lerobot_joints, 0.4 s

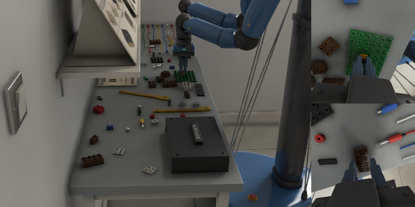R joints 31 -4 108 0 -104 -20, 363 -382 825, 0 0 -100, -18 -98 0, 32. L joints -45 15 84 0 -98 -45, 397 -99 816, 0 0 -100, -100 0 0, 8. Torso joints 707. Base. Camera 576 1743 1505, -3 -91 -42, -100 3 -1
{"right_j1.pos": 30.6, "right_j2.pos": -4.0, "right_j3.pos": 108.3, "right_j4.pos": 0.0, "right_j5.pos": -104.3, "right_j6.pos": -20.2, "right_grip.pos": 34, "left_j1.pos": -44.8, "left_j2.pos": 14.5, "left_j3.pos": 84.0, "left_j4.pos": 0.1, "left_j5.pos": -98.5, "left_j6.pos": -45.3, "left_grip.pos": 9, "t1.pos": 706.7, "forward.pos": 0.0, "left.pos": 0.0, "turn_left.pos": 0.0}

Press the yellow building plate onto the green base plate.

{"right_j1.pos": 30.3, "right_j2.pos": -4.3, "right_j3.pos": 106.9, "right_j4.pos": 0.0, "right_j5.pos": -102.7, "right_j6.pos": -19.9, "right_grip.pos": 34, "left_j1.pos": -44.8, "left_j2.pos": 14.4, "left_j3.pos": 82.8, "left_j4.pos": 0.1, "left_j5.pos": -97.1, "left_j6.pos": -45.4, "left_grip.pos": 0, "t1.pos": 706.7, "forward.pos": 0.0, "left.pos": 0.0, "turn_left.pos": 0.0}
